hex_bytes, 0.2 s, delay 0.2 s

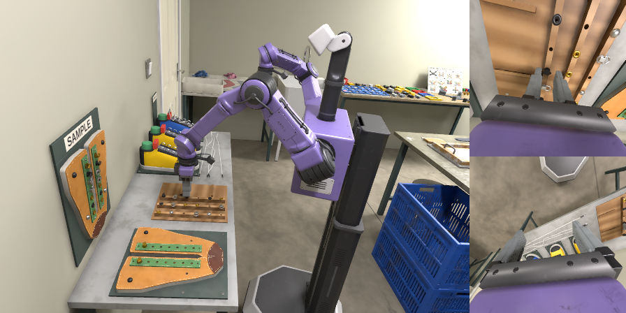R 154 389 1340, 0 100 0, -25 0 -97, 94. L -133 659 981, 0 100 0, 3 0 -100, 26. Base. Camera 707, 4 45 89, 100 -8 0

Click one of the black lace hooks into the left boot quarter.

8008008008008008000008007FF814800800800B9D800800800
